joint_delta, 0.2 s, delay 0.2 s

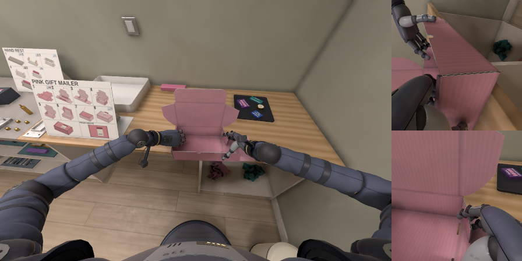R joints 40 61 -67 124 22 -45 98, 485 -137 851, 12 58 -81, 99 -16 3, 96, tips 15 -15 121, 25 109 122, 2 118 120, -12 106 121, -28 104 102. L joints 39 46 -58 111 57 -39 -59, 535 99 837, 68 -7 -73, 11 99 1, 17, tips 15 -32 123, 21 -65 124, 4 -63 124, -13 -63 121, -28 -65 109. Torso joints 665. Base. Head 0 49. Camera 127 0 1374, 66 0 -75, 0 -100 0

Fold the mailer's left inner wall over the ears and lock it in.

R504498495490516505492500t499501500i496500500m502493502r500500500l500500500 L488501504519431499520483t503484496i500511498m500506499r500505500l500505500 B500500500
